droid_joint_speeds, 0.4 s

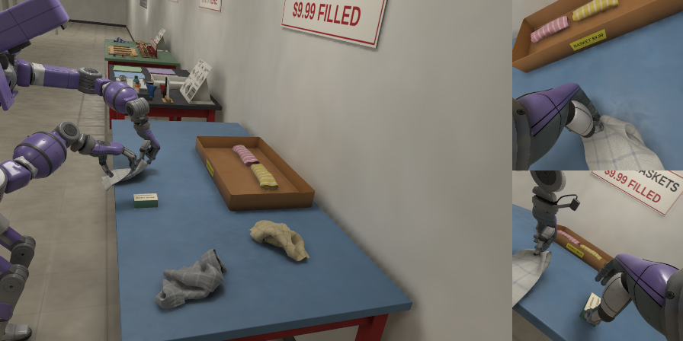R joints 42 59 -30 141 16 -63 56, 470 -169 124, 37 14 -92, 91 13 39, 58, tips 15 10 124, 21 83 125, 4 84 125, -13 84 122. L joints 111 27 -95 83 73 -72 78, 565 54 57, -37 -21 -91, -88 -23 41, 0, tips 13 -41 124, 16 -56 124, 6 -45 63, -10 -43 56. Torso joints 402. Base. Camera 427 -1517 694, 34 86 -37, 94 -32 12

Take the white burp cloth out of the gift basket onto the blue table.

[-0.12, -0.27, -0.20, -0.12, -0.41, 0.06, -0.01, 0.41, 0.000, 0.000, 0.000, -0.002, 0.000, 0.000, 0.000, 0.000, 0.000, 0.000, -0.002, 0.000, -0.02, -0.18, 0.02, -0.34, 0.14, -0.03, -0.35, 1.00, 0.000, 0.000, 0.000, 0.000, 0.000, 0.000, 0.000, 0.000, 0.000, 0.000, 0.000, 0.000, 0.000, 0.000, 0.000, 0.000]
